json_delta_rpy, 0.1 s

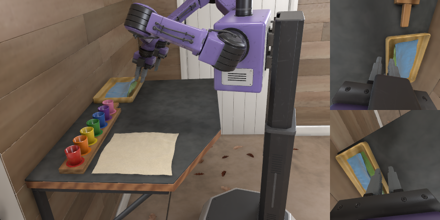R 526 -182 110, 34 3 -94, -94 -3 -34, 19. L 522 -5 110, 35 2 -94, 94 3 35, 19. Base. Camera -93 1148 540, 36 -83 -42, -93 -36 -8

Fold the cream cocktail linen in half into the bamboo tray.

{"right": {"position": {"x": -8.2, "y": 1.8, "z": 0.2}, "rotation": {"roll": -0.4, "pitch": 1.9, "yaw": -1.3}}, "left": {"position": {"x": -3.7, "y": 2.6, "z": 0.4}, "rotation": {"roll": 0.0, "pitch": 1.6, "yaw": -1.3}}}
